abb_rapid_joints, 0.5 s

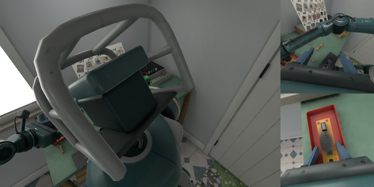R joints 81 -2 -108 45 67 -61 77, 662 -37 760, 47 -14 -87, -30 -95 -1, 57. L joints 83 49 -74 125 105 -42 -14, 376 -7 1025, 8 -86 -50, -100 -9 0, 86. Torso joints 314. Base. Camera -80 133 1488, 37 -65 -67, -88 -47 -3
T_ROB_R: MoveAbsJ [81.2,-1.6,-108.3,44.6,66.8,-60.6,76.8], vmax, fine, tool0;
T_ROB_R: g_MoveTo 57.0;
T_ROB_L: MoveAbsJ [83.3,49.4,-74.3,124.8,105.4,-42.3,-14.4], vmax, fine, tool0;
T_ROB_L: g_MoveTo 86.4;
Set_torso [314.2];
Set_base [0.0,0.0,0.0];

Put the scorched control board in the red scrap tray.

T_ROB_R: MoveAbsJ [84.1,0.0,-106.9,48.6,67.3,-64.1,78.1], vmax, fine, tool0;
T_ROB_R: g_MoveTo 54.8;
Set_base [-0.1,-0.1,0.0];
